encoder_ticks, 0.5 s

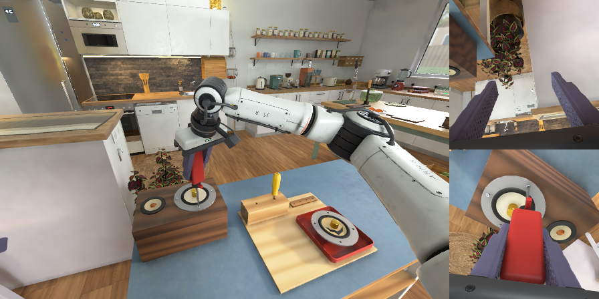R joints 100 41 -83 91 -96 85 -142, 585 -190 297, 37 8 -93, -22 98 0, 42. L joints 126 71 -119 128 -117 51 -126, 535 246 307, 74 -20 -64, 26 97 0, 80. Torso joints 399. Base. Camera 148 -46 599, 77 -45 -45, -50 -87 0
3180,2511,1102,3083,955,3019,429,42,3478,2851,690,3502,722,2626,610,80,399,0,0,2048

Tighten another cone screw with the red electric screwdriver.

3172,2513,1097,3084,950,3011,431,32,3477,2849,690,3499,723,2626,610,80,399,0,0,2048
